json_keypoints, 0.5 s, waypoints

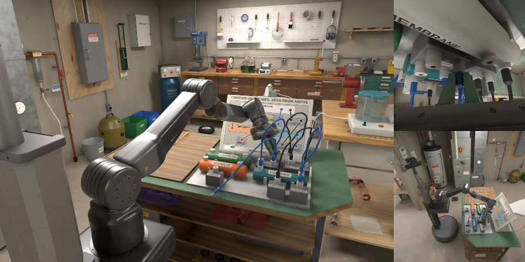R 648 -349 976, -51 -52 -69, 72 -69 -1, 13. Base. Camera -432 -467 1445, 86 37 -33, 39 -92 -2
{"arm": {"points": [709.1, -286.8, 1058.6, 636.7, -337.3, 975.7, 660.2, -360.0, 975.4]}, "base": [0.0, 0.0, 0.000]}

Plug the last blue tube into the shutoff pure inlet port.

{"arm": {"points": [708.2, -287.3, 1057.4, 640.8, -341.3, 973.5, 655.3, -355.3, 973.3]}, "base": [0.0, -0.1, 0.000]}
